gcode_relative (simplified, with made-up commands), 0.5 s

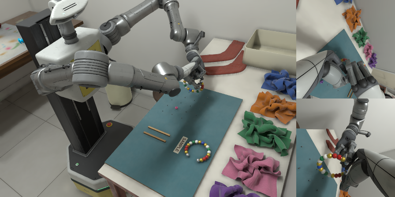R 650 132 118, 61 25 -75, 2 94 33, 8, tips 17 33 122, 18 69 124, 7 46 76, -11 43 68. L 604 137 138, 1 -100 -7, -58 -6 81, 1, tips 17 -38 134, 17 -63 135, 7 -49 68, -11 -47 60. Camera 888 -717 786, -41 64 -65, 89 45 -11

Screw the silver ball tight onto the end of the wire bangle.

T1 G91 G1 X0.0 Y-0.9 Z0.0 A0.0 B0.0 C0.0 S8.5
T1 M100 (middle) -0.7 0.5 2.3
T1 M100 (ring) 0.0 0.1 2.3
T2 G91 G1 X-0.1 Y-0.1 Z0.1 A0.0 B0.0 C0.0 S0.0
